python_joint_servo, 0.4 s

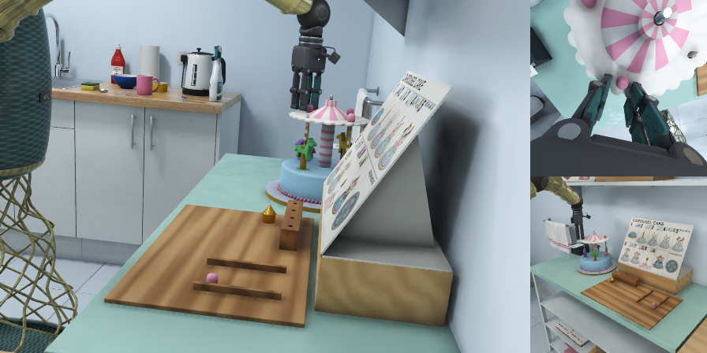R joints 129 -3 31 67 -24 -68 74, 888 55 1076, 0 0 -100, -67 -74 0, 32. Torso joints 609. Base. Camera 852 -1409 1244, -4 97 -25, 100 6 8
arm.servo_j([2.251, -0.052, 0.539, 1.163, -0.411, -1.183, 1.293])
arm.gripper.move(0.032)
torso.move(0.609)
base.move(0.000, 0.000, 0.000)

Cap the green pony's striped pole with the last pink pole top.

arm.servo_j([2.318, 0.011, 0.521, 1.225, -0.409, -1.198, 1.320])
